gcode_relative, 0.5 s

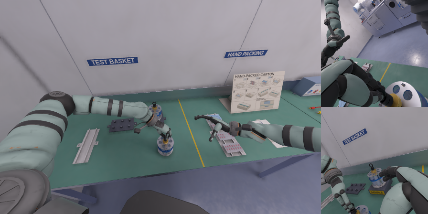R 439 -83 224, -45 82 -34, 88 48 0, 81, tips 12 -24 95, 18 103 95, 3 104 97. L 405 77 134, 0 -20 -98, 5 98 -20, 0, tips 11 -34 104, 20 -42 105, 7 -41 105. Base. Camera 105 22 640, 70 19 -68, 25 -97 -2

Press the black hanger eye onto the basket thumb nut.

T1 G91 G1 X0.9 Y0.0 Z-0.5
T2 G91 G1 X0.3 Y0.3 Z15.3
